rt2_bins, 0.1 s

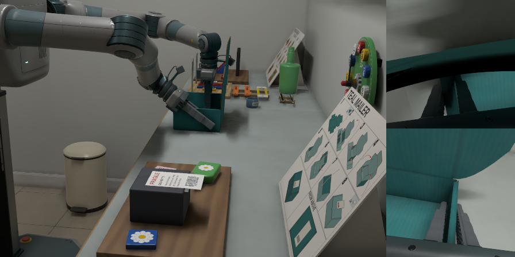R 699 90 869, 82 1 -58, 4 -100 4, 19. L 660 329 858, 0 7 -100, 2 -100 -7, 20. Base. Camera 869 -1443 1332, -14 94 -30, 99 16 3

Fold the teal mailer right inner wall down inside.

0 128 128 128 128 128 128 218 128 128 128 128 128 128 216 128 128 128
